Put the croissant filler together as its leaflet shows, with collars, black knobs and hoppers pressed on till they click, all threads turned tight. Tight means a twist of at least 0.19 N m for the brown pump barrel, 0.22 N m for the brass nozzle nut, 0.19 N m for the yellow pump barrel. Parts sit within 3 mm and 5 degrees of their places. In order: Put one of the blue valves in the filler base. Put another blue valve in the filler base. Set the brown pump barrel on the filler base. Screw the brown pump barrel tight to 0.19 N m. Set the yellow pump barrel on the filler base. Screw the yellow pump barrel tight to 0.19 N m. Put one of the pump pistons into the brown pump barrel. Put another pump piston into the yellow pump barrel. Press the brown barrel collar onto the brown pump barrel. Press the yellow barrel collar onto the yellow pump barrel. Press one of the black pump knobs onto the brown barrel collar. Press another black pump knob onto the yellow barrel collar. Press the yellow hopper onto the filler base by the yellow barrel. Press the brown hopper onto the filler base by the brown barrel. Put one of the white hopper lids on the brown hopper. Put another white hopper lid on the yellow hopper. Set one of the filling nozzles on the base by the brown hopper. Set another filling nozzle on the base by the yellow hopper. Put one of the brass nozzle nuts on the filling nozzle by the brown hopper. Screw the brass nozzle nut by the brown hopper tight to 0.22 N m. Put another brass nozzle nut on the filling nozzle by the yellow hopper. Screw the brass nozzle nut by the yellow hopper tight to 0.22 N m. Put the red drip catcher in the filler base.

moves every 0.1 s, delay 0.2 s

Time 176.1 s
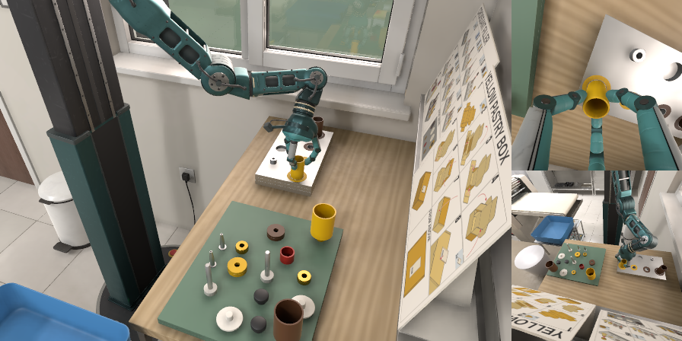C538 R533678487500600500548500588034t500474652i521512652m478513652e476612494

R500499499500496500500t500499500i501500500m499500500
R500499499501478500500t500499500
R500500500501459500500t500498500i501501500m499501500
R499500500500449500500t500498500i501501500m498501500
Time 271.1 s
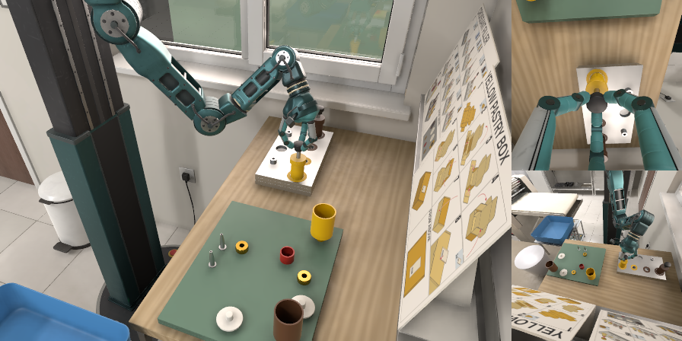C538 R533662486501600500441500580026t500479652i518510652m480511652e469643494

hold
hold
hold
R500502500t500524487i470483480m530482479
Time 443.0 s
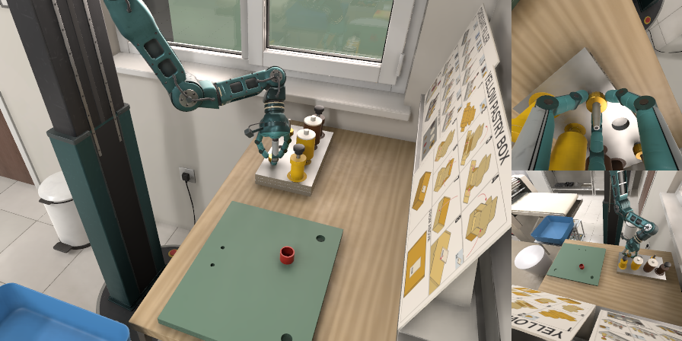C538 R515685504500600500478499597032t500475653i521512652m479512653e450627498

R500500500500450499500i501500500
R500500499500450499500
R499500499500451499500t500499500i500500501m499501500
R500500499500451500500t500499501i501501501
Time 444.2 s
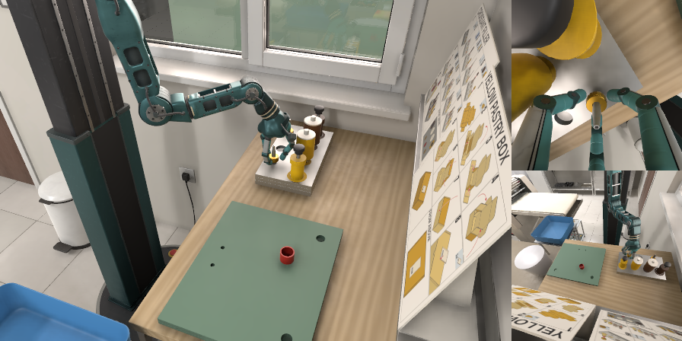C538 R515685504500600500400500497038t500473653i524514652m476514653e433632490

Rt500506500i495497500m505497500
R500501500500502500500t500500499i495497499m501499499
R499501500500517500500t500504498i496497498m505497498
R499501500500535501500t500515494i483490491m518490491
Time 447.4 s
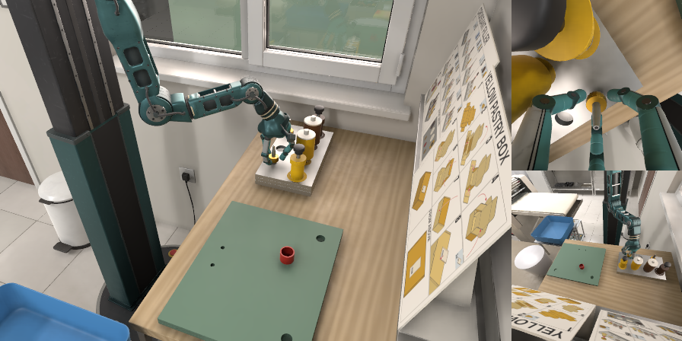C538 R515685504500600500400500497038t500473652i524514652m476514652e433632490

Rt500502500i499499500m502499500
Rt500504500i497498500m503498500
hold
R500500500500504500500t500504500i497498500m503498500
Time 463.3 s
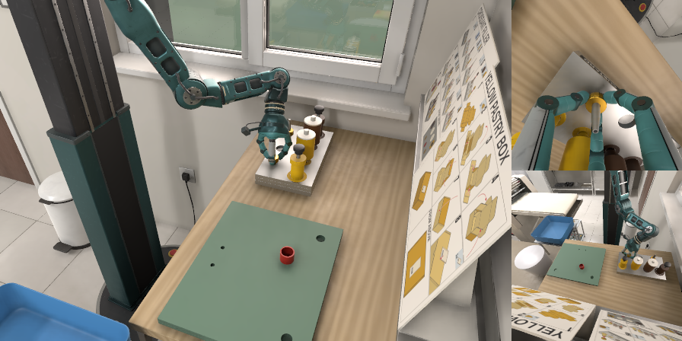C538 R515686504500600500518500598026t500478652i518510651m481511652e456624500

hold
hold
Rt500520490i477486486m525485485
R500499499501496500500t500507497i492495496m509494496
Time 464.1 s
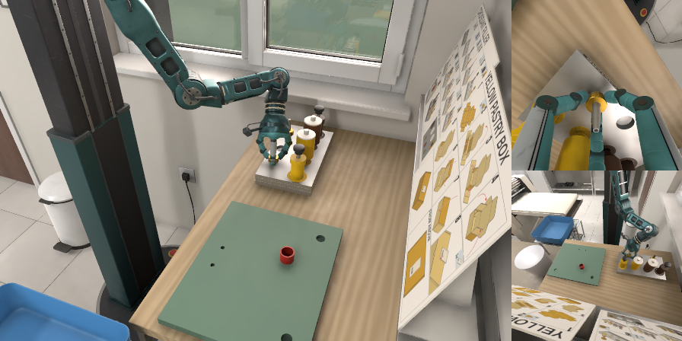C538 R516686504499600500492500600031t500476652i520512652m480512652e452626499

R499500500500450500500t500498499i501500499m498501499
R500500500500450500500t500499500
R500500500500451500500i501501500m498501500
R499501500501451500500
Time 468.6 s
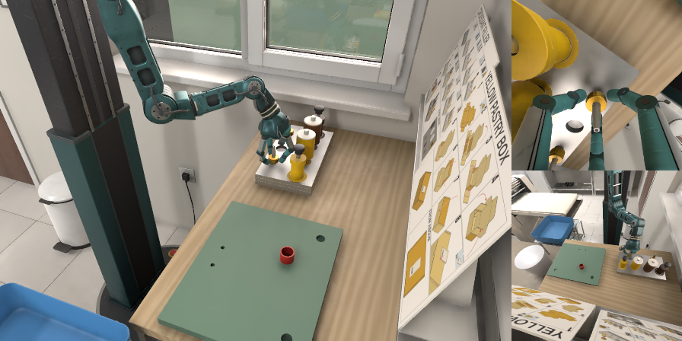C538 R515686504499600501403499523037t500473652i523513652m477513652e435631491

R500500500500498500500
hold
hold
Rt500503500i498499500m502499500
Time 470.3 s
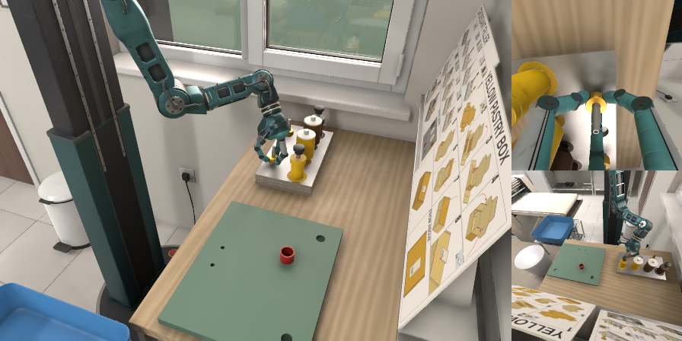C538 R515687504500600500459500591027t500478652i518510652m481511652e448628497

R500499499499533501500t500524487i474484482m527484482
R500499499500520501500t500527485i471482479m530482479
R500499499500511500500t500529483i467480475m533480475
R500499500500507500500t500531482i466479473m534479473
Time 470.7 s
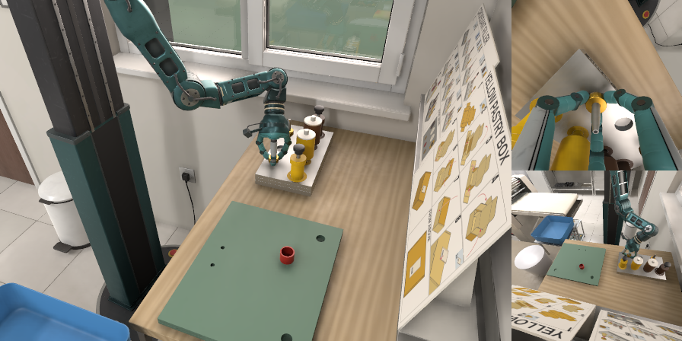C538 R515687504500600500510500599027t500478652i518511652m481511652e456624500

Ri466479473m534479473
Ri466479473m534479473
hold
Rt500530482i466479473m534479474
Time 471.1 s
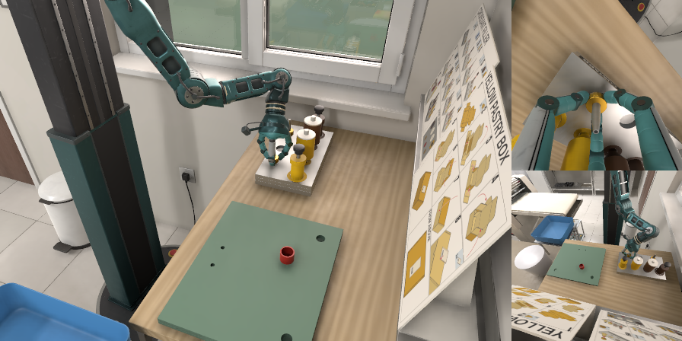C538 R515687504499600500518500598026t500478652i518511652m481511651e457624500

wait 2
R500498500i466479473m534479474
Ri466479473m534479474
Ri466479473m534479474
Ri466479473m534479474
Ri466479473m534479474
Ri466479473m534479474
Rt500516492i481488489m519488489
R500498500500503500500t500499500i499500500m501500500
Ri501500500m499500500
Rt500499500i501501500m499501500
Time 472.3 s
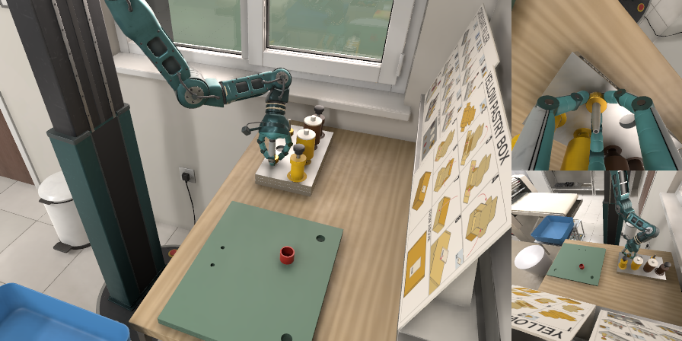C538 R515687504499600500518500598028t500477652i519511652m481511652e457624500

Rt500499499i501500499m499501499
Rt500498499i501501499m498501499
Rt500494500i506503500m495503500
Ri506504500
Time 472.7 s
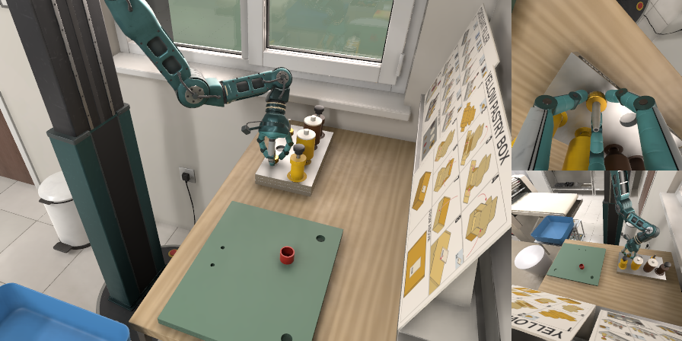C538 R516686504500600500520500598033t500475652i521512652m479512652e457624500

hold
Ri502501500
hold
hold
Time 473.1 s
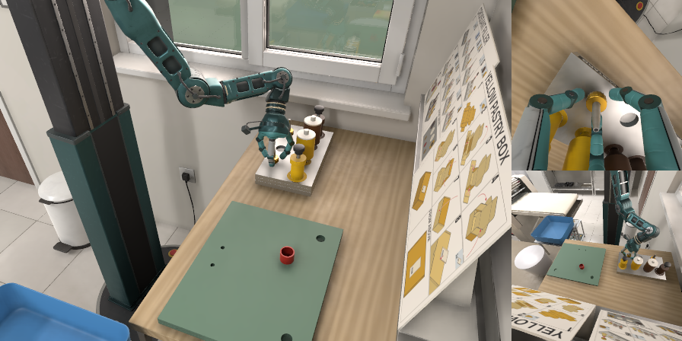C538 R515686504499600500520500598044t500469652i527516652m474515652e457624500

R500494500500496500500
R500486500500491500500
R500478500500486500500
R499473499500482500500
R499470498500481500500
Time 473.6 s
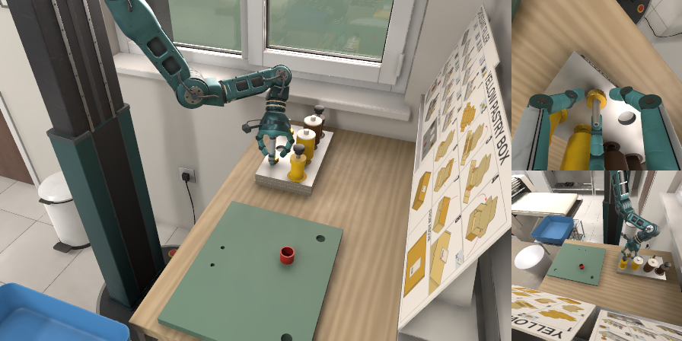C538 R516683504500600500514500599044t500469652i527516652m474515652e456624500

R498472493500481500500
R494482475500483500500
R490494456500486500500
R488502445500489500500
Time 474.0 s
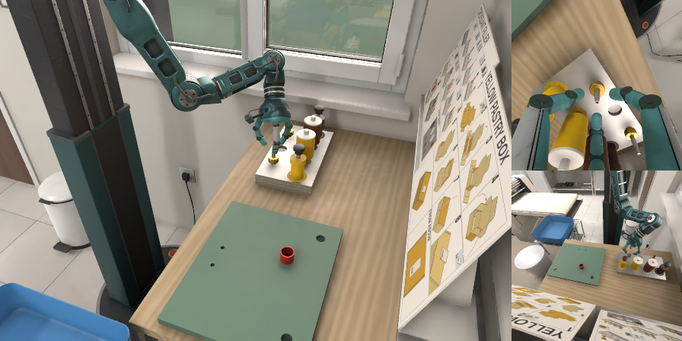C538 R515671502500600500484500599044t500469652i527516652m474515652e450627497

R488505443500491500500
R490507443500492500500
R493508444499493500500
R497508444499493499500
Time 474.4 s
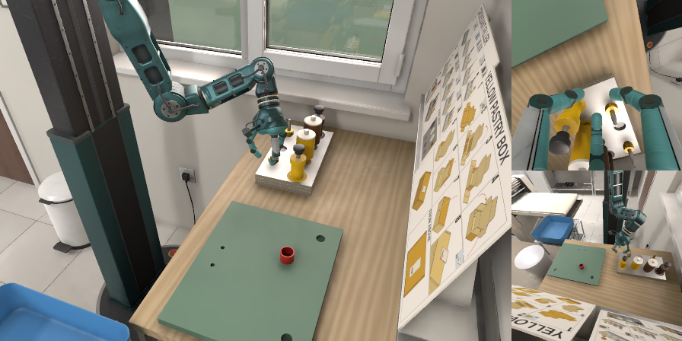C538 R511671483499600501471499596044t500469652i527516652m474515652e443630490

R501508444499494499500
R505508444499494500500
R509508443499494500500
R512507444500494500500
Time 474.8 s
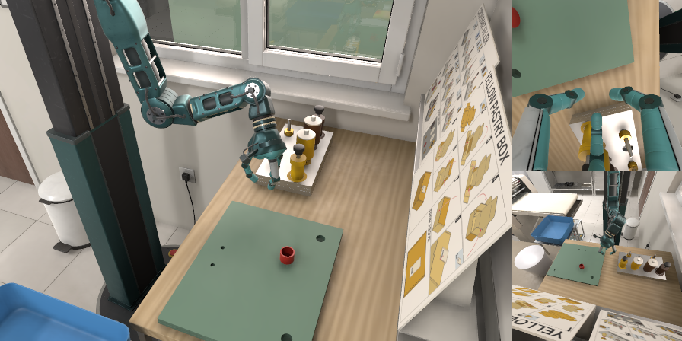C538 R509675456500600500460499592044t500469652i527516652m474515652e439630483

R514507445500494499500
R516507446499494499500
R517508446499494500500
R516510449499494500500
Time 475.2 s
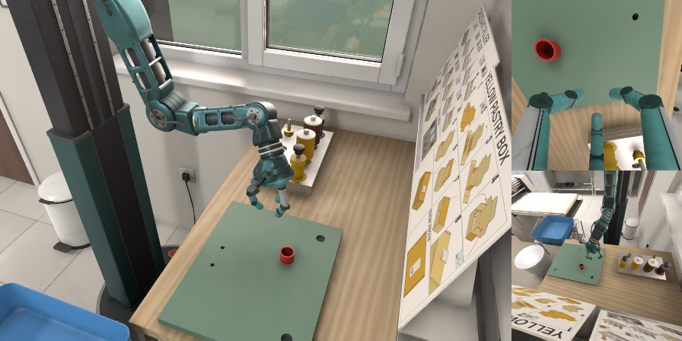C538 R513678436500600501453499588044t500469652i527516652m474515652e445629477

R514512455499495499500
R510514470500497499500
R506513485
R502509496
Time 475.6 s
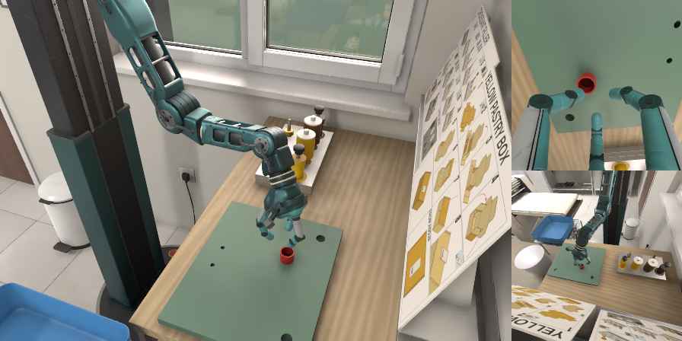C538 R519683412500600500445500584044t500469652i527516652m474515652e456621463

hold
hold
hold
hold
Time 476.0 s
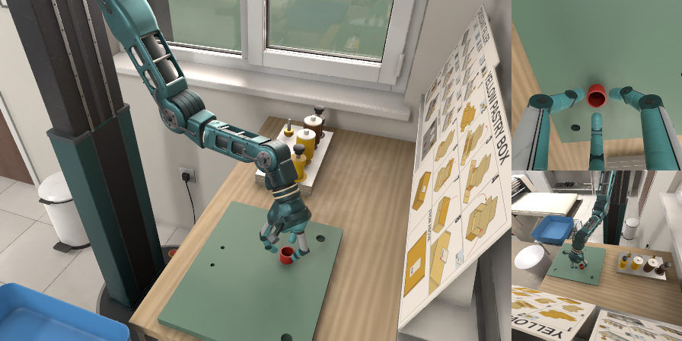C538 R520686410500600501445499583044t500469652i527516652m474515652e457621462

hold
R501502501t500499500i501500500m498501500
R502505501
R501507501499499500500
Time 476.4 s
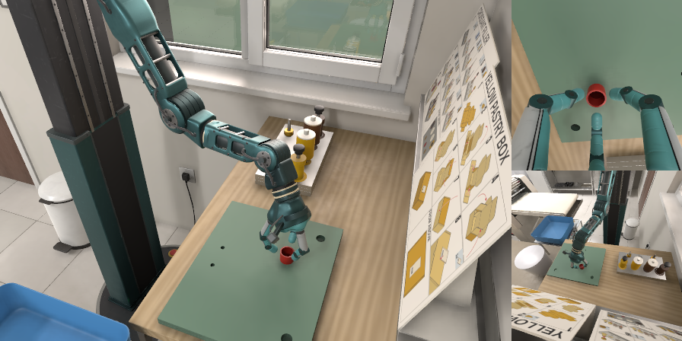C538 R520686410500600500445500583044t500469652i527516652m474515652e457621462

R500509500
R499508500500500500500
R500505499
hold
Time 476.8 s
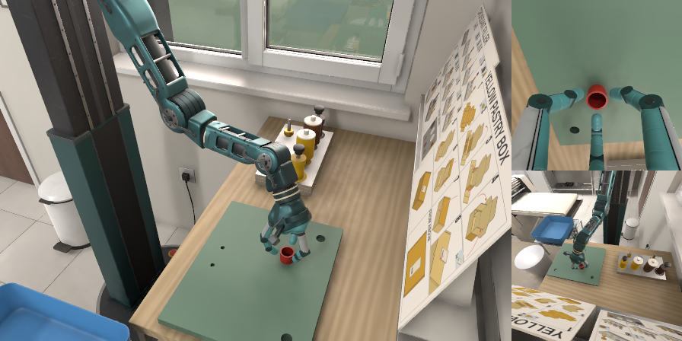C538 R521688411500600500444500583047t500468652i527516652m472516652e457621463

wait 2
Rt500504500i496498500m503498500
hold
Rt500504500
Rt500504500i496498500m503498500
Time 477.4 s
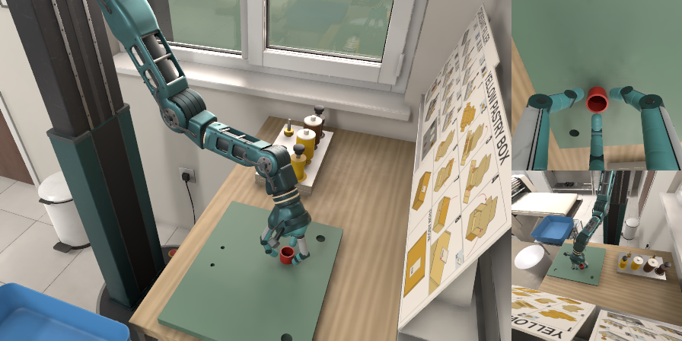C538 R521690410500600500445500583044t500470652i526515652m473515652e457620462

Rt500504500i496498500m503498500
Rt500504500
Rt500504500i496498500m503498500
R500499500t500499500i501500500m501500500
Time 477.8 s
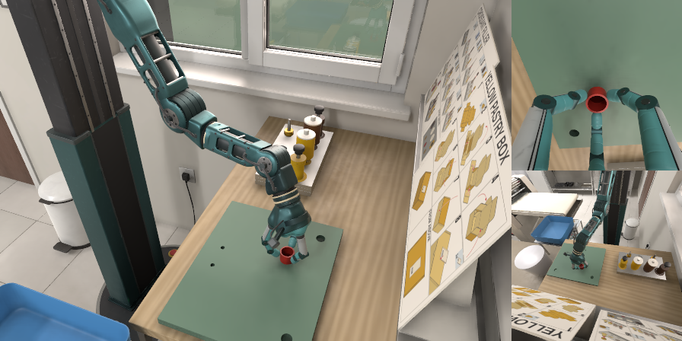C538 R521690410500600500445500583034t500475652i522513652m477513652e457620462

R500493501t500509496i488493494m511493495
R500485501t500519491i476486486m523487487
R500472503t500526486i468482478m531482479
R499462507i470483480m530483480
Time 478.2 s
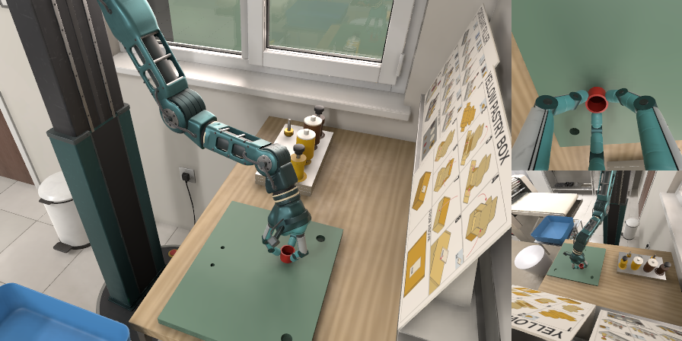C538 R521687411500600500445500583030t500477652i520511651m479512651e457621463

R497457517500501500500t500524487
R494457528t500523488m530483481
R492464540500502501500i470483480
R490474547500503501500
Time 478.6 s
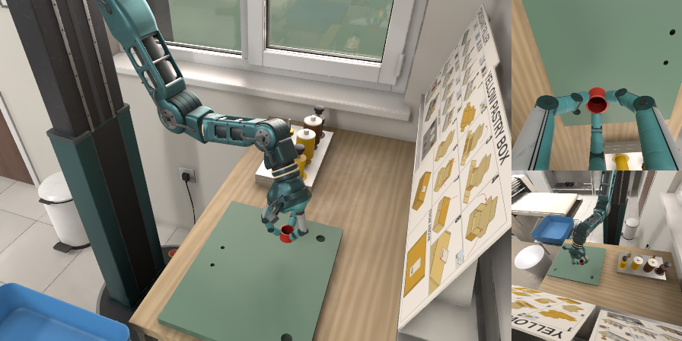C538 R520672415501600500445501584029t500479651i520511651m479512651e455622465

R489485552501503501500
R489493555501503501500
R490498556501503501500
R491500556500503500500
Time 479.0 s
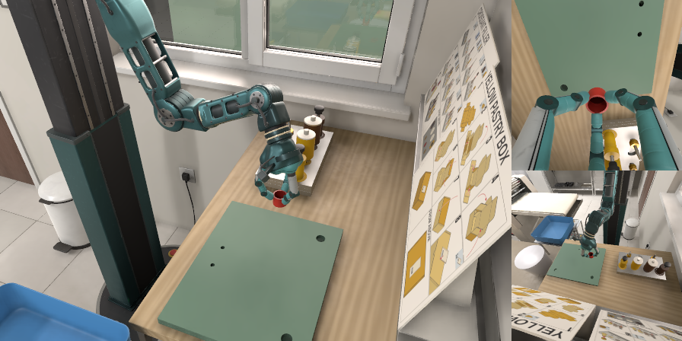C538 R516662435500600500448501586029t500478651i520511651m479512651e450626474

R493501556500503500500
R495501556501503500500
R498500555501503501500
R501500556501503501500
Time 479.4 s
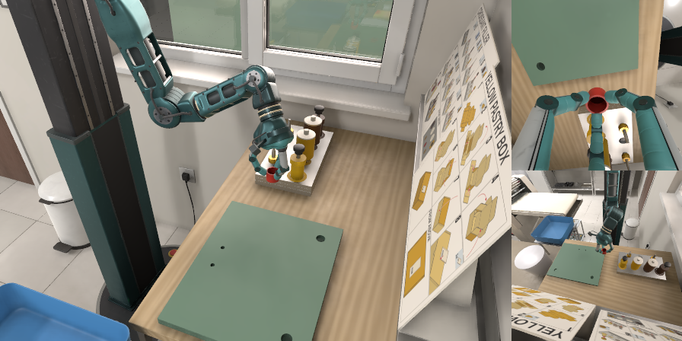C538 R512662462501600499453501588029t500478651i520511651m479512651e443630485

R504500556501503500500
R506501556501503500500
R508500555501503500500
R511500555500503501500
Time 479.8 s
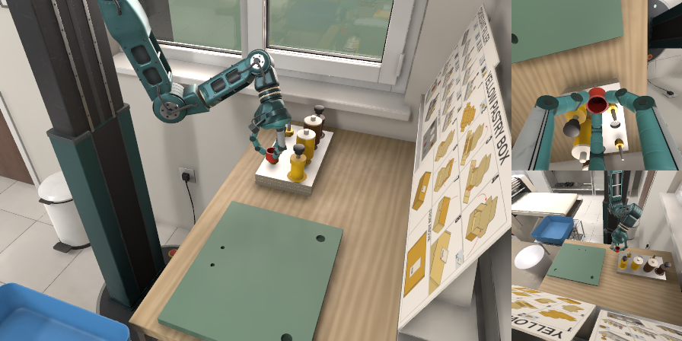C538 R514662485500600500457501590029t500478651i520511651m479512651e445629491

R512503554500503501500
R513507554501503500500
R513514552501503500500
R512522547501502500500
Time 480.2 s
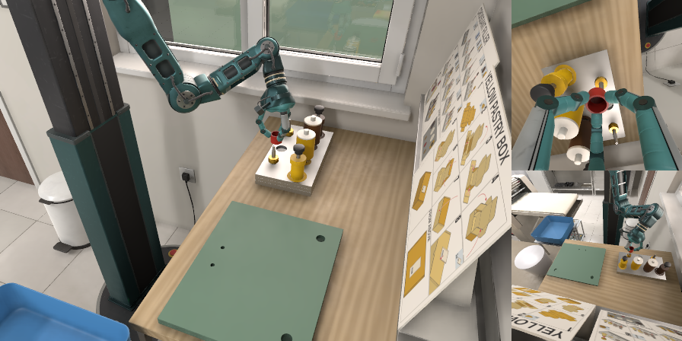C538 R519664508500600499461501592029t500479651i520511651m479512651e453625500

R508532535501502500500
R505538523
R503533511
R501523503
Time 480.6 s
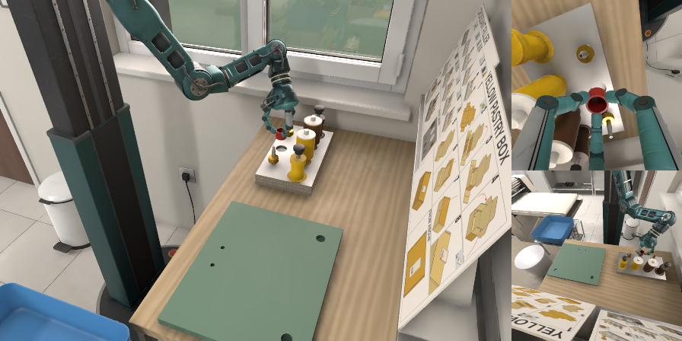C538 R522674522499600499463500593029t500479651i520511651m479512651e458622507

R500512500
hold
hold
hold
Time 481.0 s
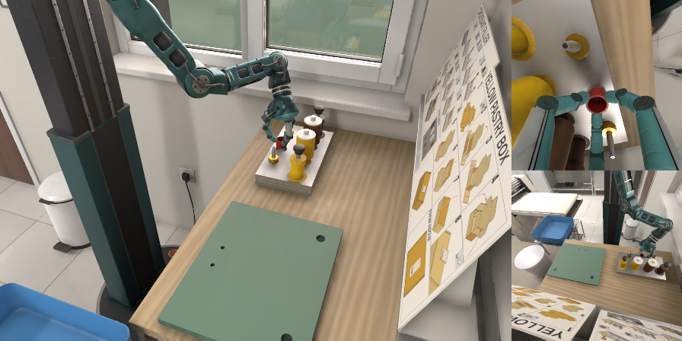C538 R523682524500600500463500593029t500479651i520511651m479512651e459621508

R500502498
R500504497
R500504498
R500503499
R500503500
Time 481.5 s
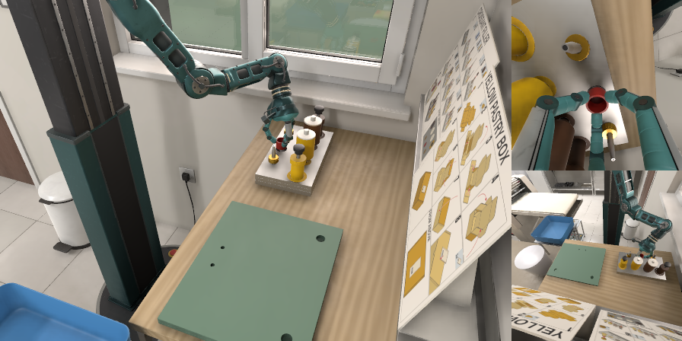C538 R523683524500600500463500593029t500479651i520511651m479512651e459621508

R500502499
R501501500
Ri469483480m530484481
R500501501i469484480m530484481
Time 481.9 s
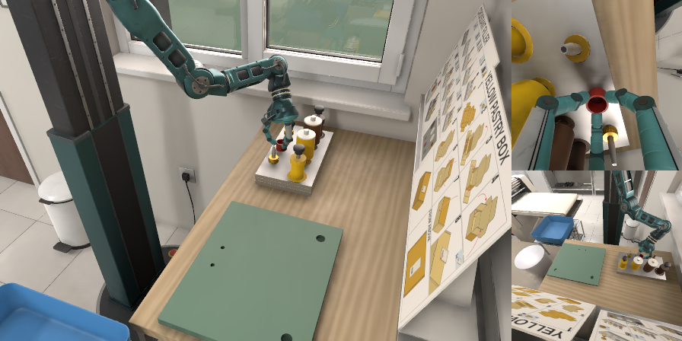C538 R523684523500600500463500593029t500479651i520511651m479512651e459621508

R499501502i469484480m530484481
R499501501i469484480m530484481
Ri469484480m531484481
R499500498i469484480m531484481
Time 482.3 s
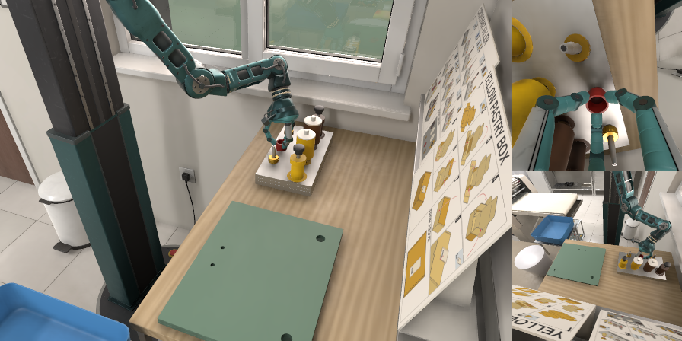C538 R523685524500600500463500593029t500478651i520511651m479512651e459621508

R500500498i469484480m531484481
R500502499i469484480m531484481
R500505500i469484480m531484481
R500506500i469484480m531484481
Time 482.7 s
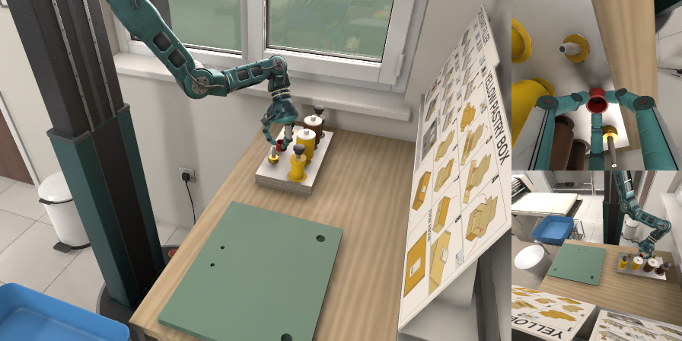C538 R523685523500600500463500593029t500479651i520511651m479512651e459621508

R500506500i469484480m531484481
R500504500i469484480m531484481
Ri469484480m531484481
Ri469484480m531484481
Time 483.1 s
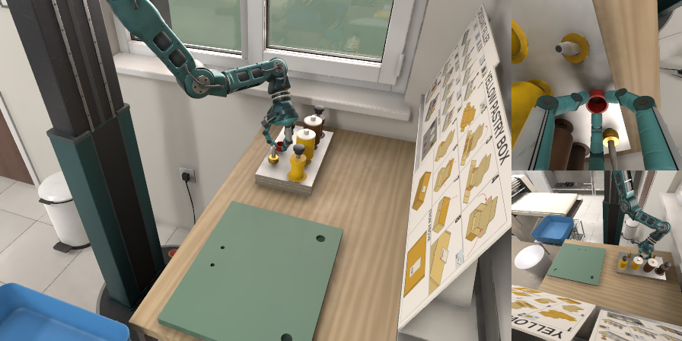C538 R523687524500600500463500593029t500479651i520511651m479512651e459621508

Ri469484480m531484481
Rt500517492i476487486m524488487
Rt500506498i491495497m509496497
R500500500500501500500t500499500i501500500m499500500
Rt500499500
Rt500499500i501501500m499501500
Rt500498500i501501500m499501500
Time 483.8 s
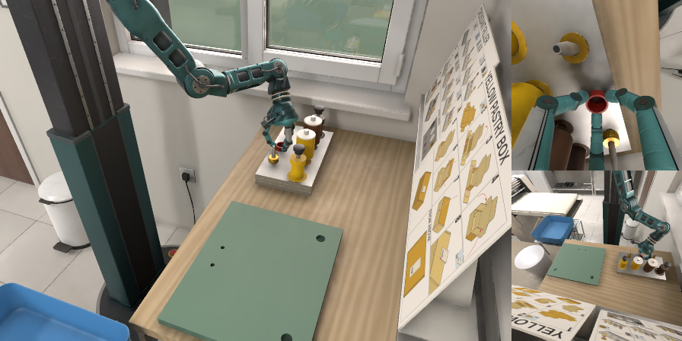C538 R523687524500600500464500593032t500477652i521512652m478513652e459621508

Rt500495500i505503500m496502500
Rt500493500i506503500m495503500
hold
Rt500497501m498501501
R500494500t500495501i504503501m496502501
